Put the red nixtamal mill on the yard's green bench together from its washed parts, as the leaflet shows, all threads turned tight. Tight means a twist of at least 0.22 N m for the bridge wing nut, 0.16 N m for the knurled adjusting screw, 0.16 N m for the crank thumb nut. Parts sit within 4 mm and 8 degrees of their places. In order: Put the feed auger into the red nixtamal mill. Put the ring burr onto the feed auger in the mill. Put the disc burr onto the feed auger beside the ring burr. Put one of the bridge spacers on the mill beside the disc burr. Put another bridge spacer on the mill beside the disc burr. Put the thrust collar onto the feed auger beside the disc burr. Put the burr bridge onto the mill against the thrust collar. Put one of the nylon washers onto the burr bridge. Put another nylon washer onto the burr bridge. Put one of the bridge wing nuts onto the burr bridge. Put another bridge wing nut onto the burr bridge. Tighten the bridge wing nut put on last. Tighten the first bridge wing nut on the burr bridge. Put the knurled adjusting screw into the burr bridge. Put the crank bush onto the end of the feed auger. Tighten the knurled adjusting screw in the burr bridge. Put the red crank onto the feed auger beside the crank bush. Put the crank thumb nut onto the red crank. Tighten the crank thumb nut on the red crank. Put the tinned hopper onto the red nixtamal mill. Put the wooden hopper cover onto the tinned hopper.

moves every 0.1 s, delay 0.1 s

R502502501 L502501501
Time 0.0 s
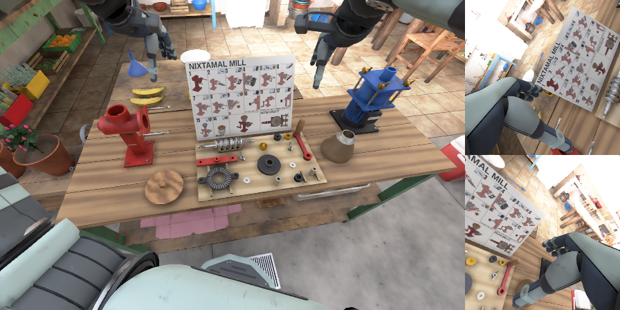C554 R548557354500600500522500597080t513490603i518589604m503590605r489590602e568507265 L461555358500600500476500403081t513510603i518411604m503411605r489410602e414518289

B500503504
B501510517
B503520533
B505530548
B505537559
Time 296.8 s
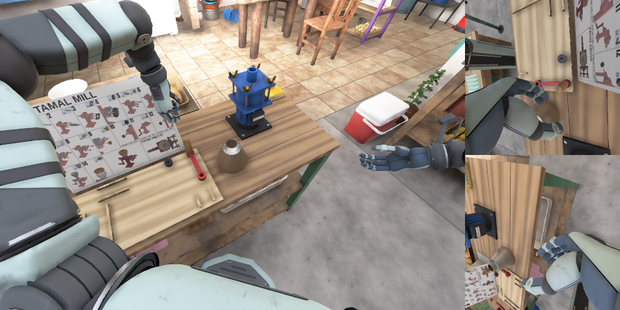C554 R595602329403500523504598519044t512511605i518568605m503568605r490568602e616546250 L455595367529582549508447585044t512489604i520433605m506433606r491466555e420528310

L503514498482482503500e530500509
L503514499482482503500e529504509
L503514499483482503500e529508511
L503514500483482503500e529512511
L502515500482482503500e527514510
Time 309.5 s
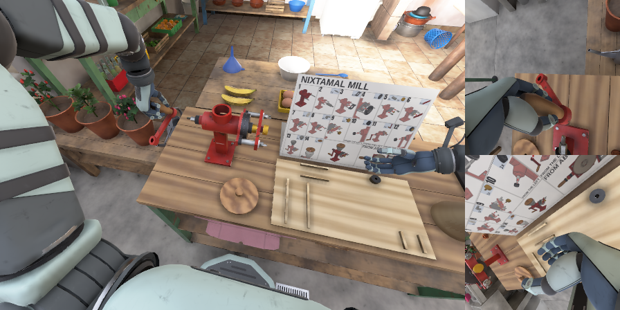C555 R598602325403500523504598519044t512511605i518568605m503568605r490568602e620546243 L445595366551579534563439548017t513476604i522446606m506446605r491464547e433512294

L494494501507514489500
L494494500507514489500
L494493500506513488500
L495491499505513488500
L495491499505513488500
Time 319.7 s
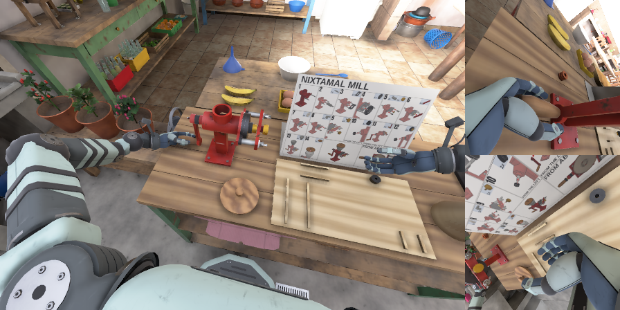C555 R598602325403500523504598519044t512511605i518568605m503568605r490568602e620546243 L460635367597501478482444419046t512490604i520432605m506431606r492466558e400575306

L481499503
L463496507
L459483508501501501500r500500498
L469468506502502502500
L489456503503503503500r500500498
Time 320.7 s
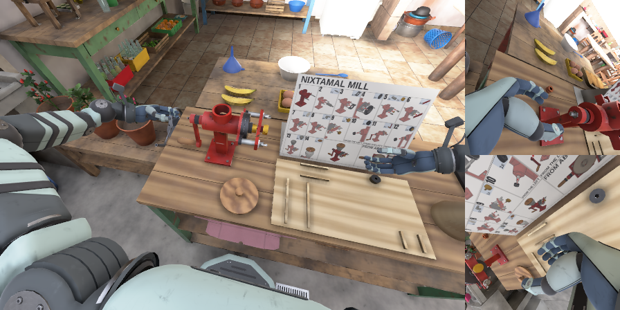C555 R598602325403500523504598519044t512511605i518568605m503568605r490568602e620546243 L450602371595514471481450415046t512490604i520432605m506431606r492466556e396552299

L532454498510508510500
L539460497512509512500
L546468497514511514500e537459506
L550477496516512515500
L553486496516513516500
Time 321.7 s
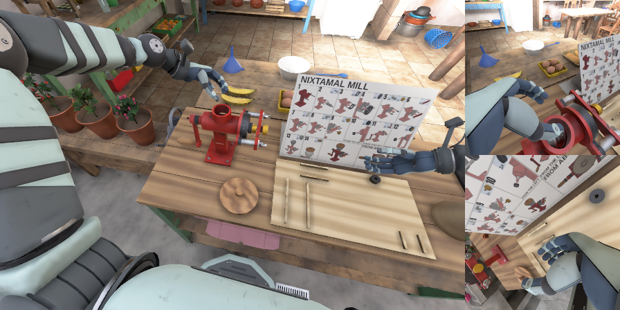C555 R598602325403500523504598519044t512511605i518568605m503568605r490568602e619546243 L493582367562568461464480409046t512490604i520432605m506431606r492466556e430519301

hold
hold
hold
hold
L499499499
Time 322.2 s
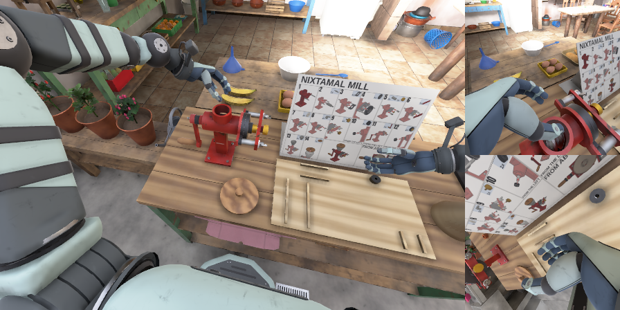C555 R598602325403500523504598519044t512511605i518568605m503568605r490568602e620546243 L493583367561569462465480409046t512490604i520432605m506431606r492466556e432518301

hold
L498499500
hold
hold
hold
B500497497
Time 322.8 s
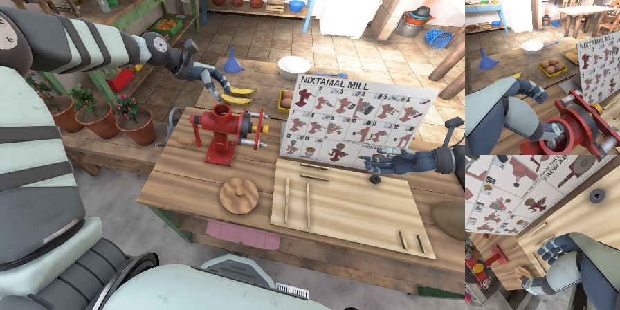C555 R598602325403500523504598519044t512511605i518568605m503568605r490568602e620546243 L493582367561569462465480409046t512490604i520432605m506431606r492466556e432518301

B501489485
B501476468
B502464452
B502455442
B501450435
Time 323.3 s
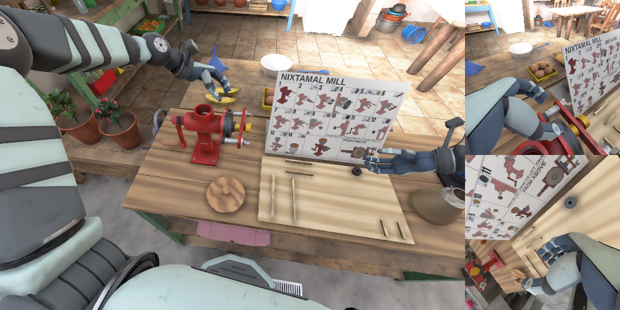C555 R599602325403500523504598519044t512511605i518568605m503568605r490568602e625546239 L494583367561569461465480409046t512490604i520432605m506431606r492466556e439518301

B501450435
B501452439
B502462453
B502474466
B502488484
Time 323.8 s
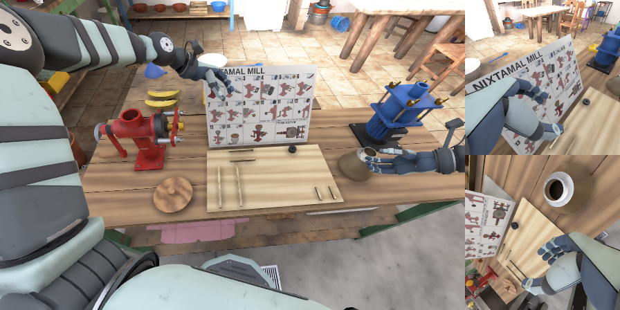C554 R601602327403499523504598519044t512511605i518568605m503568605r490568602e623549248 L497582370561570462464481409046t512490604i520432605m506431606r492466556e437520306

hold
hold
hold
hold
hold
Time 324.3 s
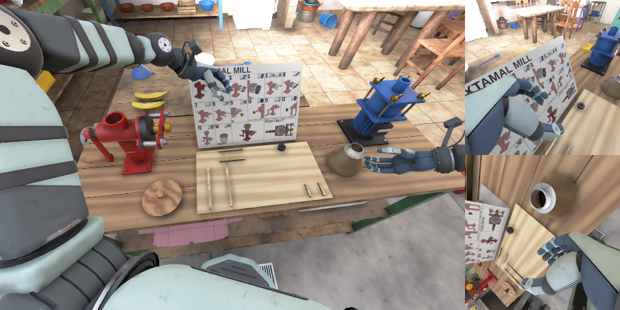C554 R601601327403500523505598519044t512511605i518568605m503568605r490568602e625548247 L496583369562569462465481409046t512490604i520432605m506431606r492466556e439520305

hold
hold
hold
hold
L519512501505505505500
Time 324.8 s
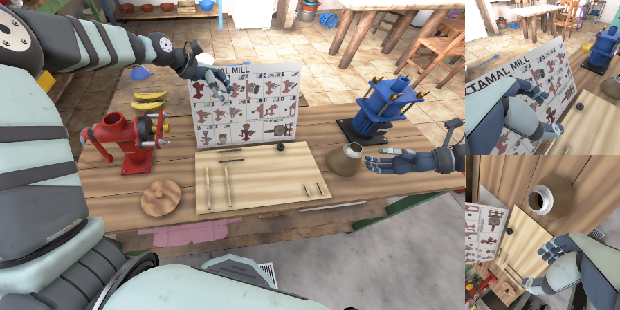C554 R601601327403500523504598519044t512511605i518568605m503568605r490568602e624548247 L496583369561569462465481409046t512490604i520432605m506431606r492466556e438520305

L535523499510510509500
L543529499513512511500
L544531500514513512500
L544531500515513512500
L545532500515513512500
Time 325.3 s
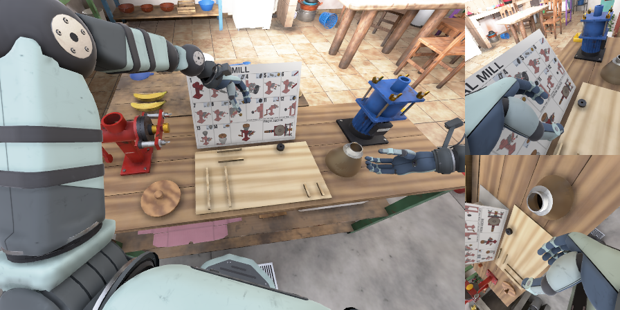C554 R601602327403500523504598519044t512511605i518568605m503568605r490568602e623548247 L512594368543583466451490413046t512490604i520432605m506431606r492466556e454521308

L545532499514513513500
L545532499514514513500
L545532499514514512500
L545533499514513512500
L543534499514512511500e528519497
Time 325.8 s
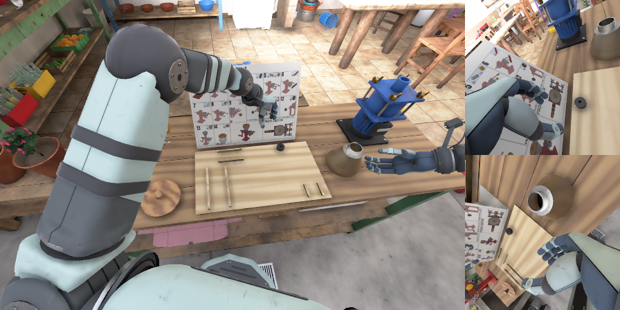C554 R601602327403500523504598519044t512511605i518568605m503568605r490568602e623548247 L537613367513598485429499429046t512490604i520432605m506431606r492466556e484533308

L538534499512511510500e518520502
L524534500508507507500e508518505
L511532501504503503500e499514508
L504520502e495505506
hold
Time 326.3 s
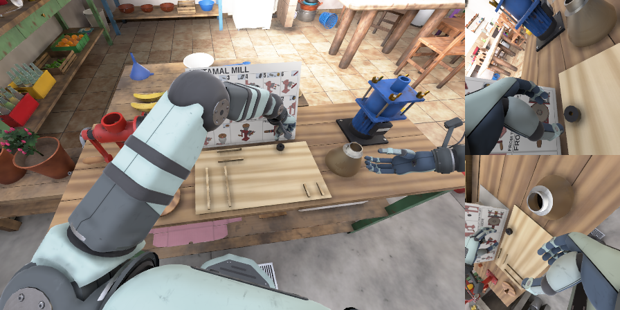C554 R600602327403500523504598519044t512511605i518568605m503568605r490568602e623548247 L549630367500600500420500440046t512490604i520432605m506431606r492466556e490545311

hold
hold
hold
hold
L502503503
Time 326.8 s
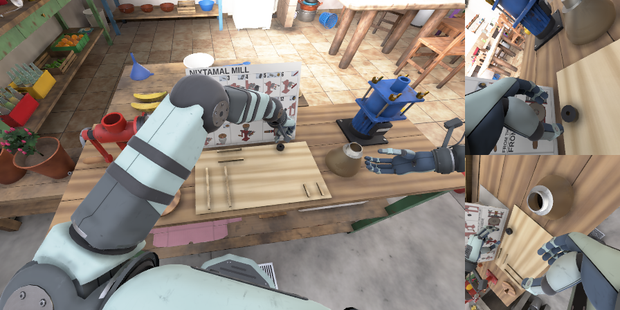C554 R600602327403500523504598519044t512511605i518568605m503568605r490568602e623548247 L550630367500600500420500439046t512490604i520432605m506431606r492466556e490545311

L503504504
L503504504
hold
hold
L502515499e495501504
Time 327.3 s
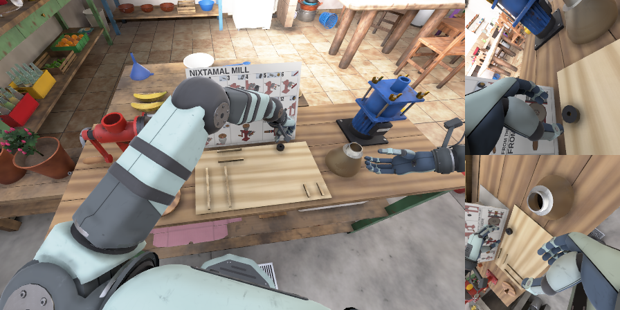C554 R600602327403500523504598519044t512511605i518568605m503568605r490568602e623548247 L550631368500600500420500439046t512490604i520432605m506431606r492466556e490546311

L502527497500501501500e491508508
L502528497e490509509
L502521499
L501517500
L501514500
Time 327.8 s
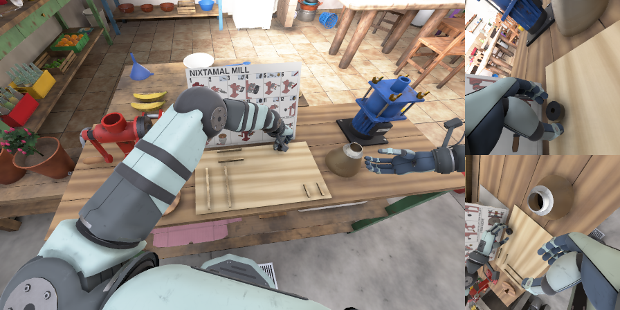C554 R600602327403500523504598519044t512511605i518568605m503568605r490568602e623548247 L550642365500600500420500440046t512490604i520432605m506431606r492466556e489554314

L502509501
hold
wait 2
L502501502
Lt500498500i500502500m499502500
Lt500495500i500505500m499506500
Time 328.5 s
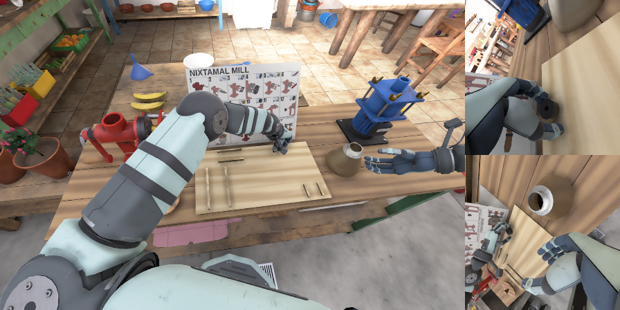C554 R600602327403500523504598519044t512511605i518568605m503568605r490568602e623548247 L550644366500600500420500440046t512490604i520432605m506431606r492466556e489555315

Lt500495500
Lt500495500i500505500m500506500
Lt500496500i500505500m500506500
Lt500496500i500505500m500506500
Lt500496500i500505500m500506500
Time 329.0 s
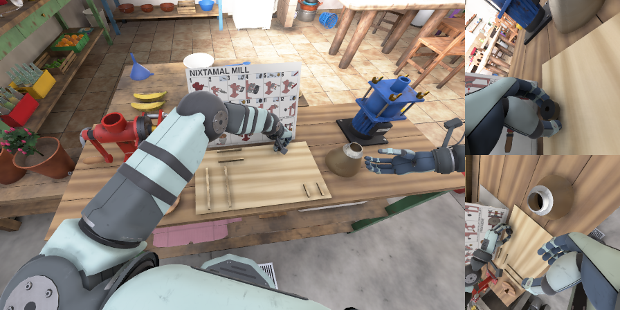C554 R600602327403500523504598519044t512511605i518568605m503568605r490568602e623548247 L550644366500600500420500440032t513484605i520438605m505439606r492466556e489555315

Lt500496500i500505500m500506500
Lt500501500i500503500m500501499
Lt500493499i500502499m500503498r500500499
Lt501486496i499505498m500506497r500500497
Lt502481495i499507498m500508497
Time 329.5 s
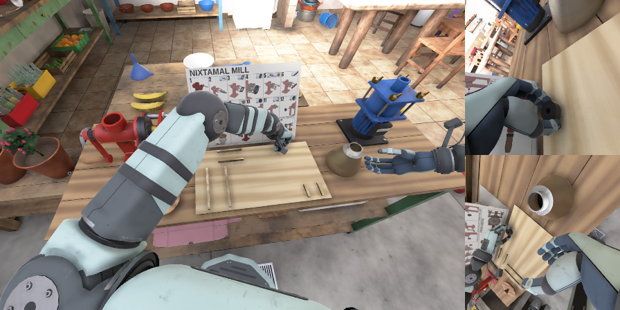C554 R600602327403500523504598519044t512511605i518568605m503568605r490568602e623548247 L550644366500600500420500440027t513483605i520443605m505444605r492466555e489555315

Lr500500498
Lt500490498i499506499m500505498r500500498
Lr500500498
Lr500500498
Lr500500498
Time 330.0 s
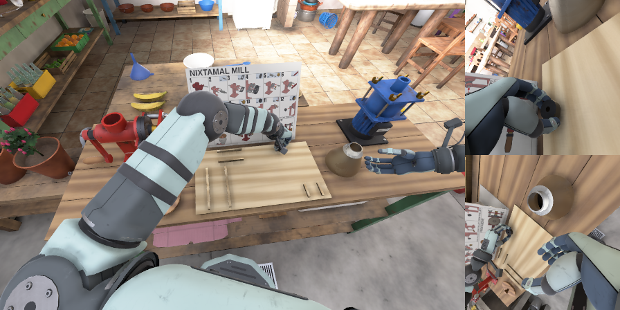C554 R600602327403500523504598519044t512511605i518568605m503568605r490568602e623548247 L550644366500600500420500440024t513481604i520443605m505445605r492466551e489555315

L501499502
L501483501499499500500r500499498
L499466501497497499500
L494458500493494498500
L489460498489491497500r500499499
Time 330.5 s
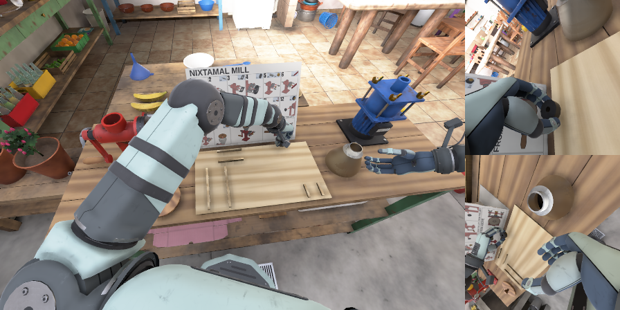C554 R600602327403500523504598519044t512511605i518568605m503568605r490568602e623548247 L549634365501600497422499438024t513481604i520443605m505445605r492465548e487549314

L488464498487489497500
L488467499487488497500
L487468499487488497500
L486467498486488496500
L487467498486488496500
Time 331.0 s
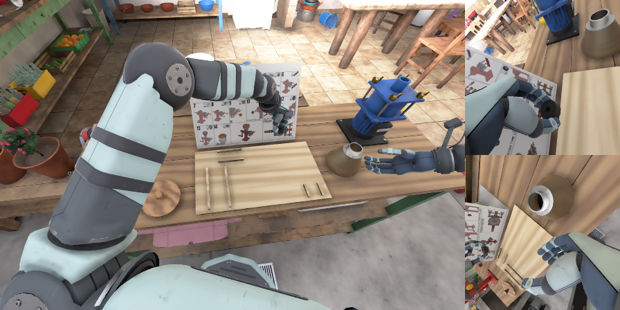C554 R600602327403500523504598519044t512511605i518568605m503568605r490568602e623548247 L541611363511596473438485423024t513481604i520443605m505445605r492464548e475533312

L486468498487488497500
L487469498487488497500
L487468498487488497500
L488470499487489497500
L489475499489491497500
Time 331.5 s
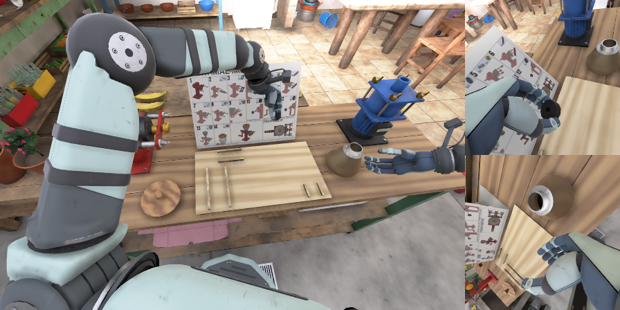C554 R601602327403500523504598519044t512511605i518568605m503568605r490568602e623548247 L534593360525585455455469416024t513481604i520443605m505445605r492464548e464526311

L494486500494495498500
L499496501
hold
hold
L502502502 B500501501
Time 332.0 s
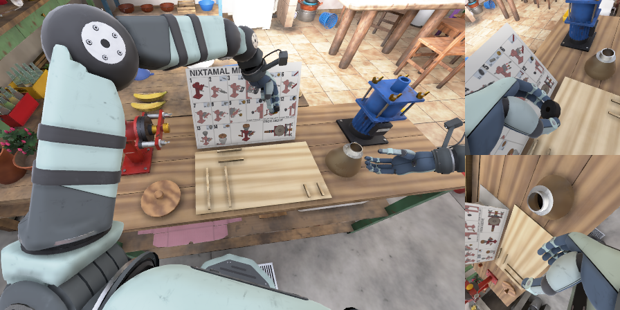C554 R601602327403500523504598519044t512511605i518568605m503568605r490568602e623548247 L532589360529582451458465416024t513481604i520443605m505445605r492464548e462525310

B499507509
B498518525
B497531542
B496541555
B494548563
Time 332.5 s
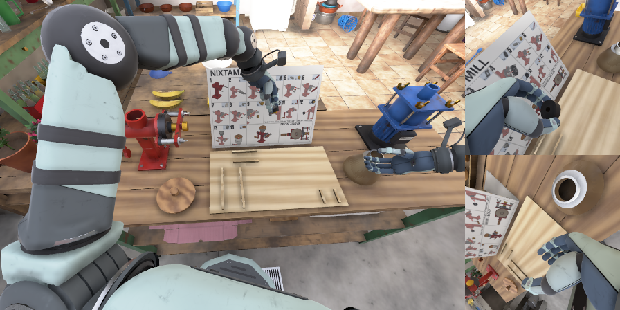C554 R599602327403499523504598519044t512511605i518568605m503568605r490568602e624548245 L531589360528583452458465416024t513481604i520443605m505445605r492464548e464525311

B493551567
B494548563
L502497497500500500500 B496540554
B496531542
Lm500504499r500499499 B497519527
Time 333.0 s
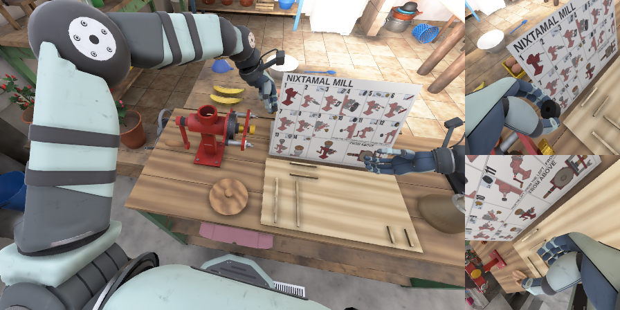C555 R598603325403500523504598518044t512511605i518568605m503568605r490568602e621546239 L529590358529582451458464416024t513481604i520443605m505445605r492464548e459523306

R500498495
hold
hold
hold
hold
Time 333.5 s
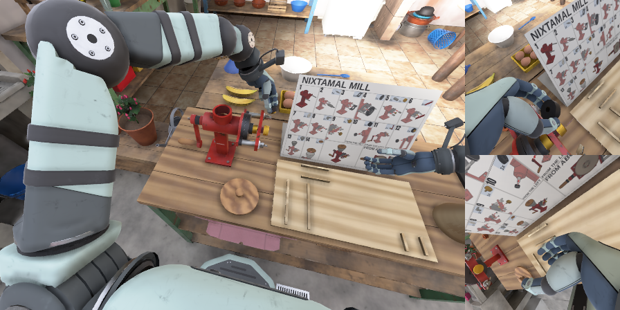C555 R597603325403499523503598519044t512511605i518568605m503568605r490568602e618546243 L529589358528582451458464416024t513481604i520443605m505444605r492463547e454523307

hold
hold
hold
hold
hold
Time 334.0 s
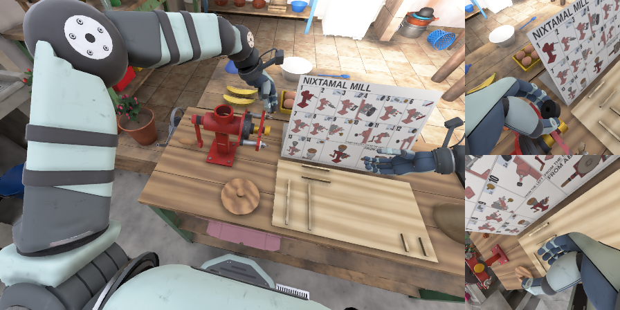C555 R598602325403500523504598519044t512511605i518568605m503568605r490568602e619546243 L529589358529582451458465416024t513481604i520443605m505444605r492463547e455523307

L485490501495495498500
L472481503490490497500
L466477504487489496500
L466477503487489496500
L468477503487488497500
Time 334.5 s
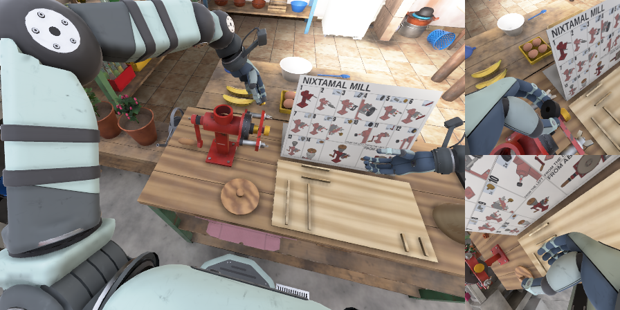C555 R597602325403500523504598519044t512511605i518568605m503568605r490568602e620546243 L517580360541571443469452418024t513481604i520443605m505444605r492463547e445522306

L469478504487488497500
L468481504487488496500
L466484503487488496500
L466488503487488497500
L467491503487489497500
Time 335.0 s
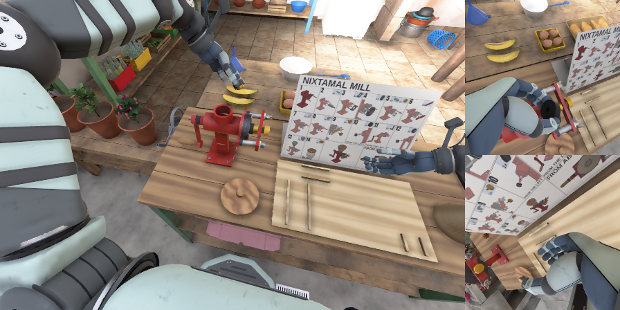C555 R598602325403500523504598519044t512511605i518568605m503568605r490568602e620546243 L500570363559554439484434426024t513481604i520443605m505444605r492463547e433523305

L467495503487489496500
L467500503487488496500
L468505503487488497500
L467508502486488497500
L468513502487489496500
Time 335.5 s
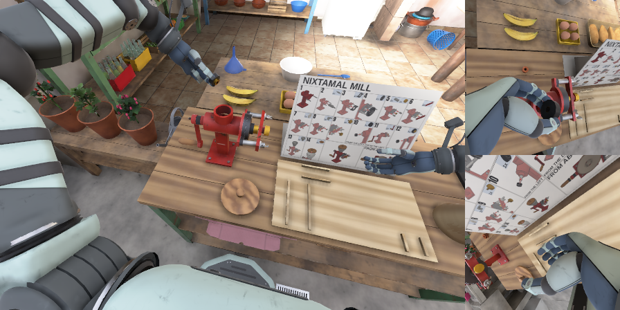C555 R598602325403500523504598519044t512511605i518568605m503568605r490568602e620546243 L484570365575535443495418443024t513481604i520443605m505444605r492463547e422528305

L468518502487489496500
L468524502487488497500
L468528502487488497500
L468532502487488497500
L468535502487488497500
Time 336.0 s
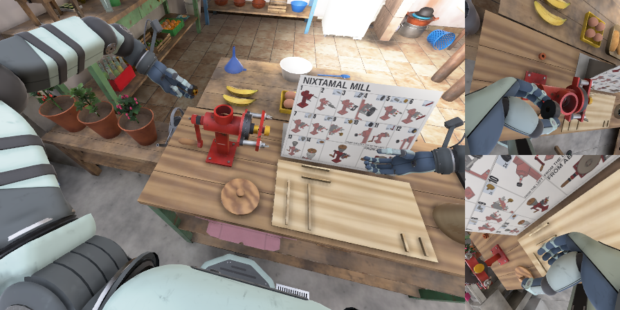C555 R598602325403500523504598519044t512511605i518568605m503568605r490568602e620546243 L467583367588517455499407464024t513481604i520443605m505444605r492463547e411538305

L468537502487488497500
L468537502488488496500
L470537501488488496500
L475535500488489497500
L494524497491492498500
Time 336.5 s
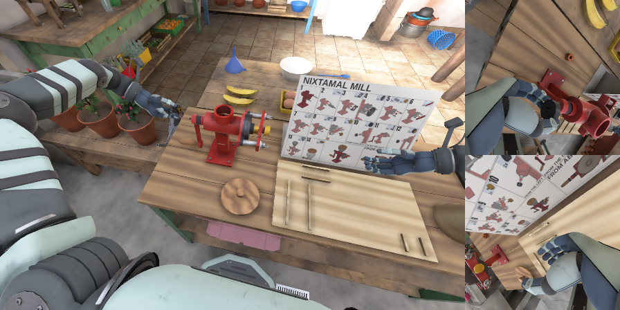C555 R598602325403500523504598519044t512511605i518568605m503568605r490568602e620546243 L452601369596503472499401485024t513481604i520443605m505444605r492463547e404549306

L512512495495496499500
L514504495
L506500497500499500500
hold
hold
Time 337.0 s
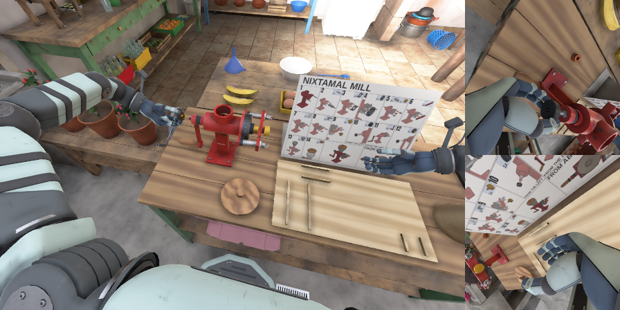C555 R598602325403500523504598519044t512511605i518568605m503568605r490568602e620546243 L455606369598500478498400491024t513481604i520443605m505444605r492463547e401554305

hold
hold
L500499498
L499498497
L498498496
hold
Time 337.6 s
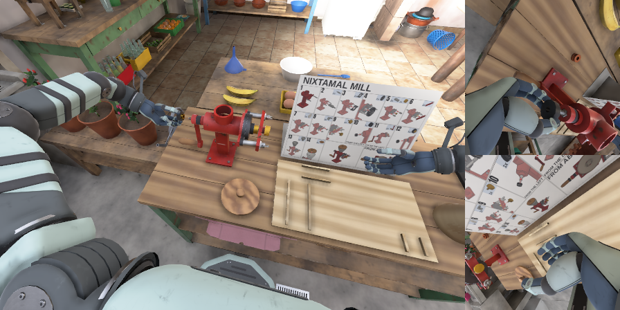C555 R598602325403500523504598519044t512511605i518568605m503568605r490568602e620546243 L455606368598500478498400491024t513481604i520443605m505444605r492463547e401554305

hold
hold
L507501499
L512503499500501500500
L510503499
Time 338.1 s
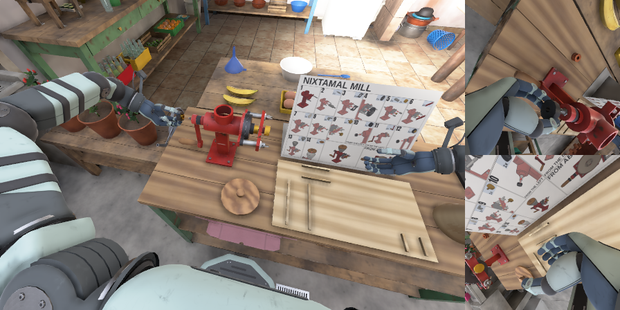C555 R598602325403500523504598519044t512511605i518568605m503568605r490568602e620546243 L456606368598500478498400491024t513481604i520443605m505444605r492463547e401554305

hold
L501499498
L501499498
L502499498
L503499498
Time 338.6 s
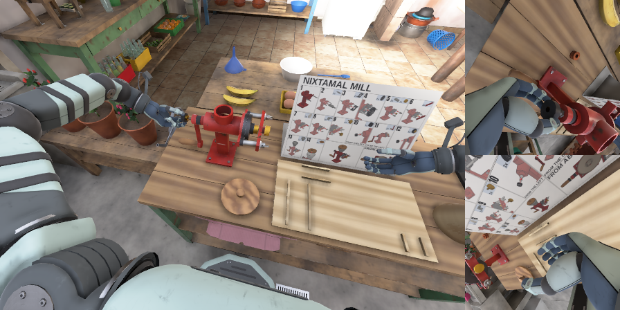C555 R598602325403500523504598519044t512511605i518568605m503568605r490568602e620546243 L459607368597500477498400492024t513481604i520443605m505444605r492463547e402554306

L504499498
L504499498
L503499498
hold
hold
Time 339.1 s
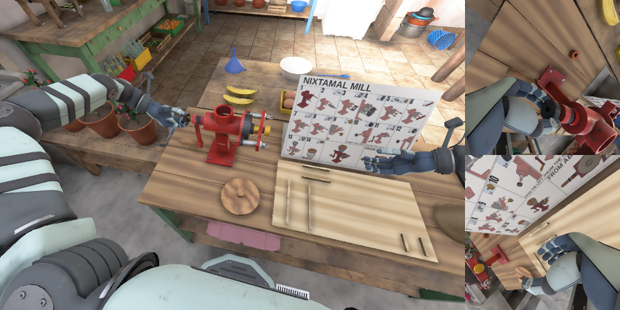C555 R598602325403500523504598519044t512511605i518568605m503568605r490568602e620546243 L460607367597500477498400492024t513480604i520442605m505444605r492463547e402554305

hold
L503499498
L506499497502500499500
L505498498514500496500
L503497499527500494500t499489498i500507498
L502496498534500493500t500487497i500508498
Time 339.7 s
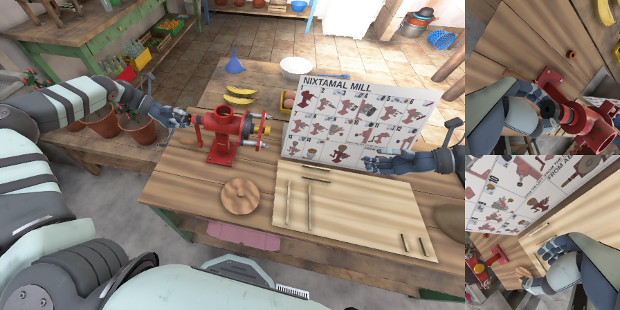C555 R598602325403500523504598519044t512511605i518568605m503568605r490568602e620546242 L462607367597499477496401484024t513480604i520443605m505444605r492463547e399555303

L502495498535500493500t500486497m500506499
L502495498535500492500t500486496i499510497m500507498
L502495498533500492500t501487496m500508498
L502495498521500495500i498510497
L502495498509500498500
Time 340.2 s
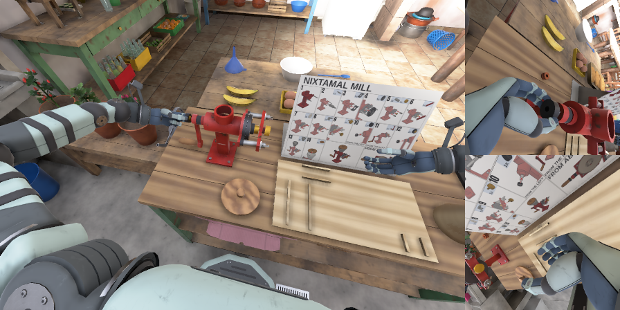C555 R598602325403500523504598519044t512511605i518568605m503568605r490568602e620546242 L462606367597500478484430430023t511479604i521442605m505443606r492463547e389563293

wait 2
L502496498t504487497
Rt500498500i500503501m500501500r500499500
Rt500492501i501510502m501507501r500488495
Rt500484500i502514501m501514501r501471481
Rt500482499i502516498m502518500r502470465
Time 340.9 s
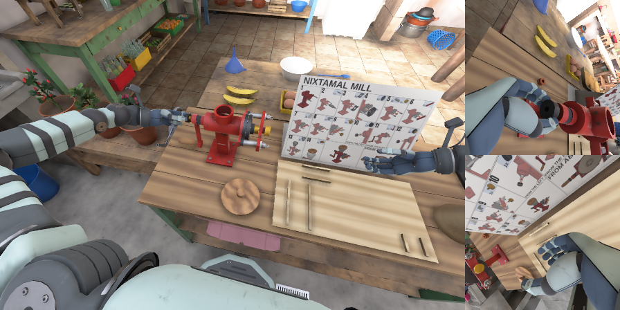C555 R598602325403500523504598519051t512508605i518572607m503570606r490564601e620546242 L462606367598500478483436425024t511479604i520442605m505443606r492463547e388564292

Rt500487498i501511497m502515499r502482463
Rr501494476
hold
Rr500500495
Lt505487497
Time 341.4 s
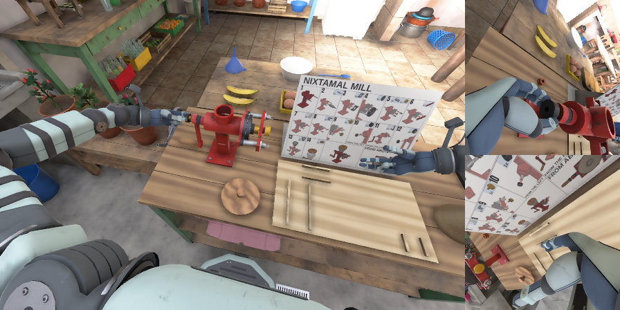C555 R598602325403500523504598519080t512490603i519586605m506590605r492534558e620546242 L462606367598500478483436425024t511479604i520442605m505443606r492463547e388564292

Rr500500498 Lt504491499i499504500m500506498r500501501
Lt503503502i499494502m500496501r500505510
Lt501518502i501478501m499483501r499499536
Lt500530499i500476500m499473499r497466553
Lt500525498i498481498m499477499r498447543
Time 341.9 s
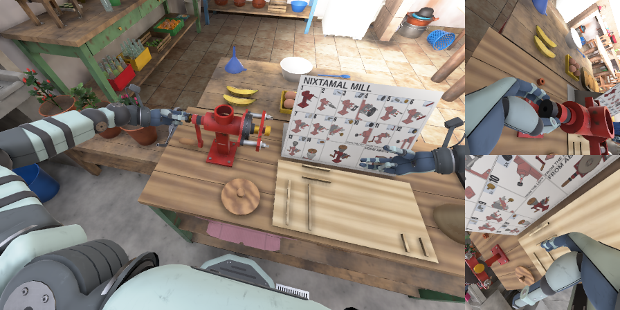C555 R598602325403500523504598519080t512489603i519586605m506590605r492534556e620546243 L462605367597500477483436425047t513489606i520427607m505432607r491469572e388564292

Lt500516497i497490498m499486499r499453518
Li498494498m499492499r500475501
Lr500487498
R498499499501499499500t500506501i501500500m500498500 L499500498499500500500t500498500i500501500m500500499r500497498
R490497503507494497500t500509501i500496500m500495500 L497502494497500501500t500494501i500506501m500506500r500504499
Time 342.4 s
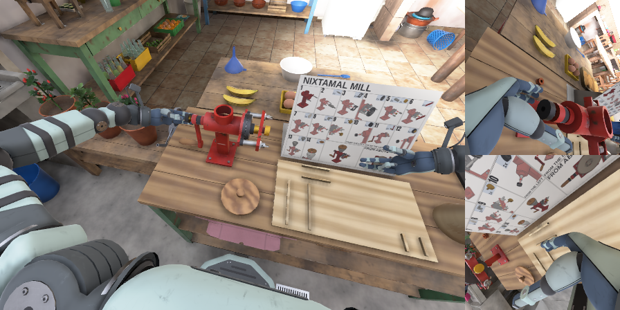C555 R598602325403500523504598519080t512490603i519586605m506590605r492534556e620546243 L462605367597500477483436425081t512510603i518411604m503411605r490412603e388564292

R481494507514489494500t500508501i500497500 L495504490495500501500t500491501i500509501m500509500r500509500
R475493510519485493500t500506500i500499499m500495500 L494505489494500501500t500493501i500506500m500510500r500505500
R473492511520484492500t500505500i500502499m500495500 L495504490495500501500t500494500i500504500m500505500r500505500
R473493510520484492500t500505500i501503498m500495500 L497502494497500501500t500495500i500504500m500505500r500504500
R473492510520484492500t500506500i501507498m500495500 Lt500495500i500503500m500501500
